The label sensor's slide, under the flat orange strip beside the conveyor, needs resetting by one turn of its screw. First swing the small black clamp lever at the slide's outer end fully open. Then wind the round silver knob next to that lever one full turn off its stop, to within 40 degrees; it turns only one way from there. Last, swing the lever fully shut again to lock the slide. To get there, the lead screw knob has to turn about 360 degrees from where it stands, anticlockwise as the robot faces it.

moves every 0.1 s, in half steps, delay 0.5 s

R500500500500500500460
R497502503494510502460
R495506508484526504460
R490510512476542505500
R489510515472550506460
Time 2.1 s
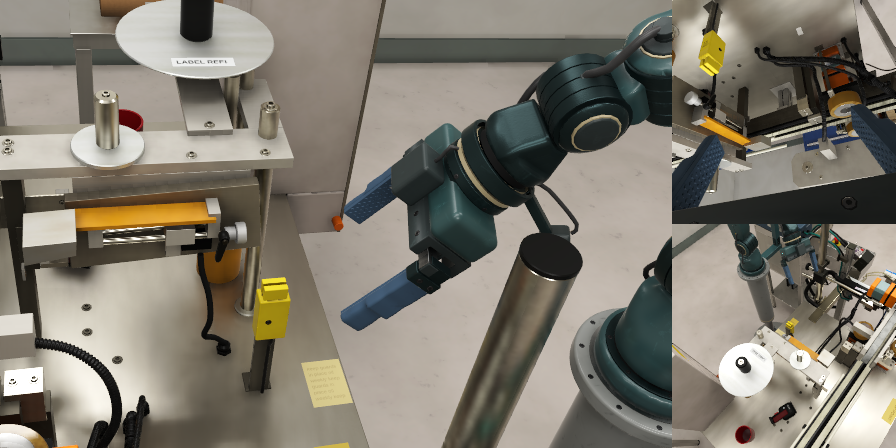C541 R520620376443582506499506400110

R487512518471554509460
R488514519469556509460
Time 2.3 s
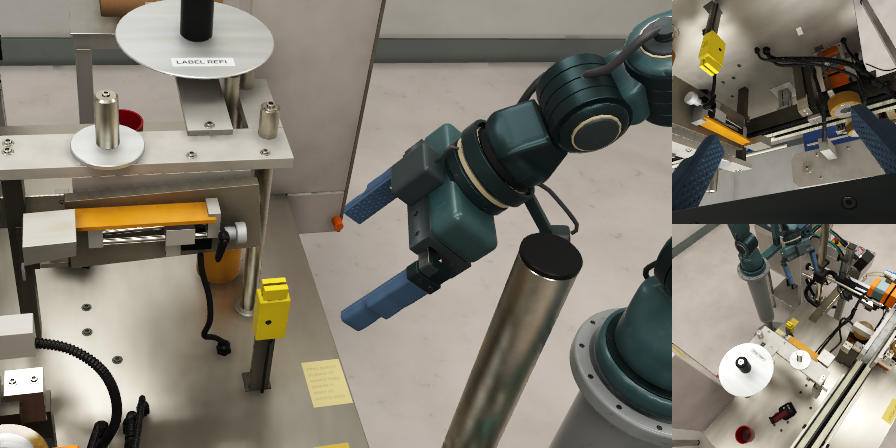C541 R519620376442581506496505400110

R486516520466560511473
R484516521462564512500
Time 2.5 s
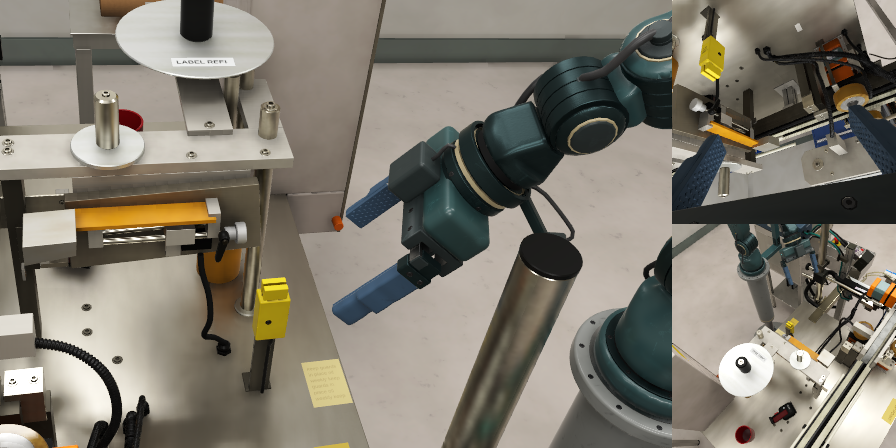C541 R518621377442581508482496402085

R483518523461568515500
R482520526460572517500
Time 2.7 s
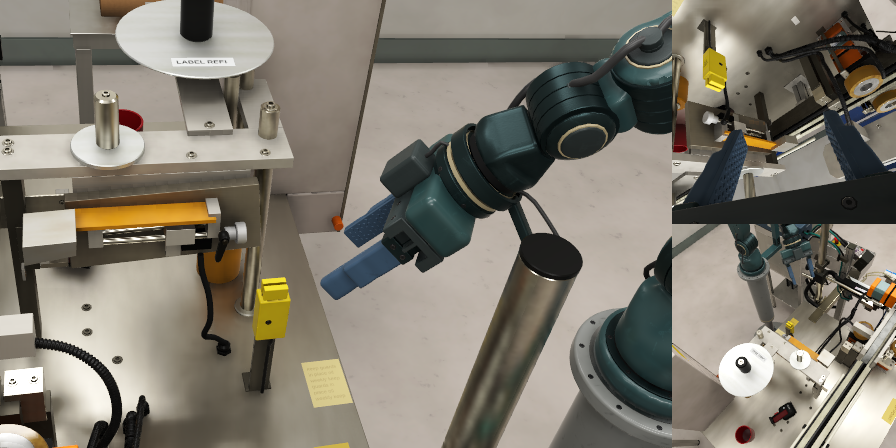C541 R517622379441580510464486408046

R480520527460572517500
R480522527458572520500
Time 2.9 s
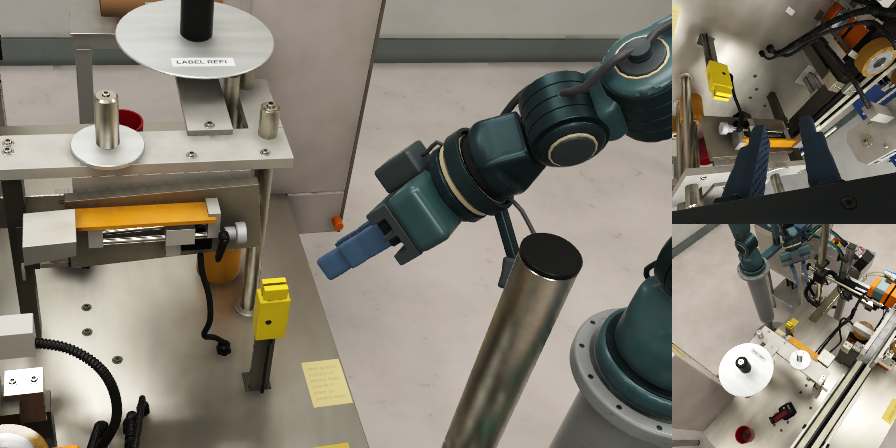C541 R516624381441579513447474420019

R481524529457574523500
R481526529456576525500
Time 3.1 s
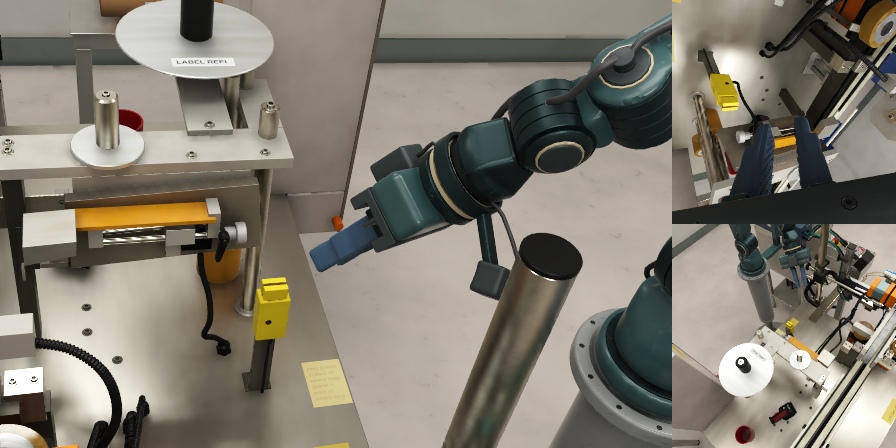C541 R514626384440579516431461439019

R481524529457576527500
R479526529455576528500
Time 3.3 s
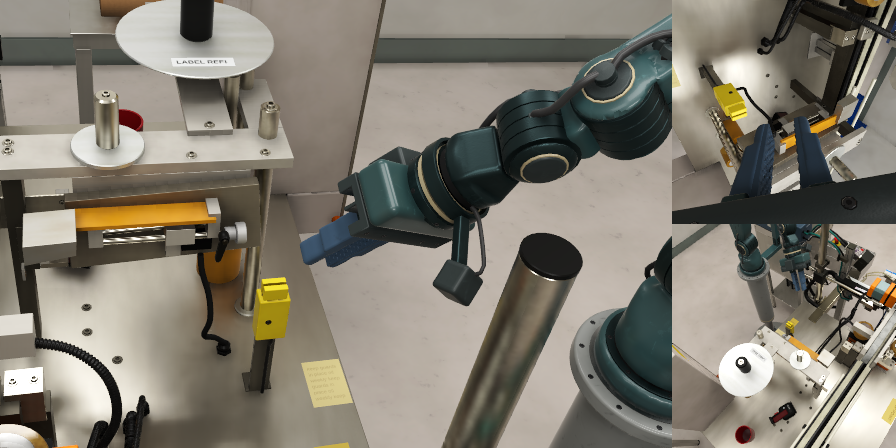C541 R512628386440577521422449465019

R481526529456574530500
R480528531456574531500
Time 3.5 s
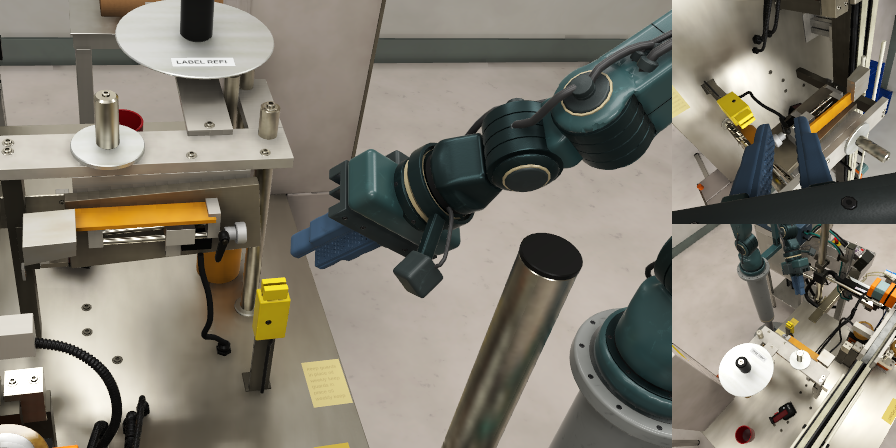C541 R510631389440576525421439494019

R481528529458572535500
R481526529458570535500
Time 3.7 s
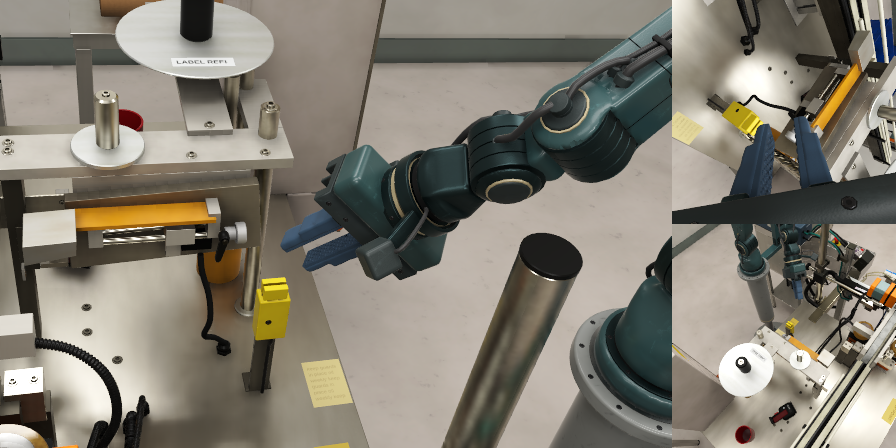C541 R508633392440575529429434524019

R482526526457566538500
R479526525459564539500
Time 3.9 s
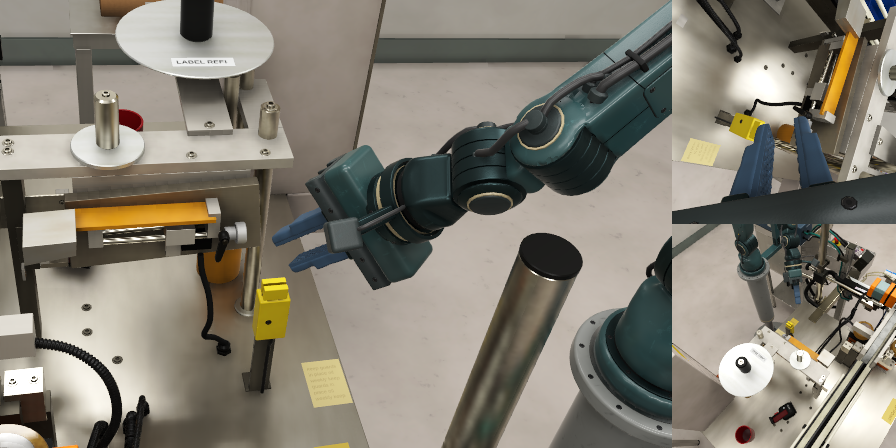C541 R506636395441573533446433552019

R481528524459562539500
R482526522461558538500
